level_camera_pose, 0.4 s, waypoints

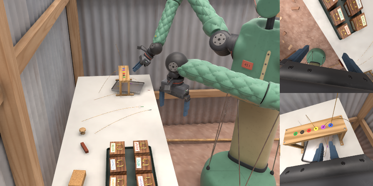R -33 821 1815, -69 72 -6, -8 0 100, 19. L 145 648 1033, 0 100 0, -76 0 65, 110. Camera 1740, 0 49 87, 100 0 0
R492705704431572494492500600019 L536662508500600500424500565110

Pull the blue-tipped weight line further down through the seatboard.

R488701709409542493492500600019
